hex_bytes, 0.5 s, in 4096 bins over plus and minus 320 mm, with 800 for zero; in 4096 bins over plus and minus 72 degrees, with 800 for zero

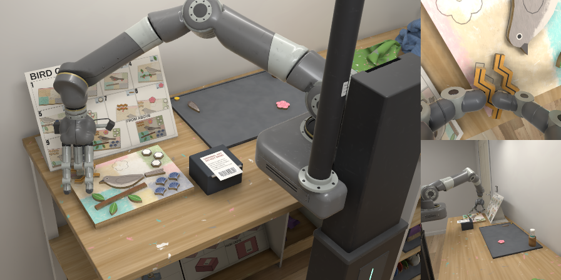R -343 1092 1308, 1 99 -13, 8 -13 -99, 6, tips 0 -18 158, 30 114 166, 0 11 160, -30 110 168. Base. Camera 1136, 2 60 80, 100 -3 0

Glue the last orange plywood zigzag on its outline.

8087FB8418008057D6FFF800800800800800800800800800800800800800800800
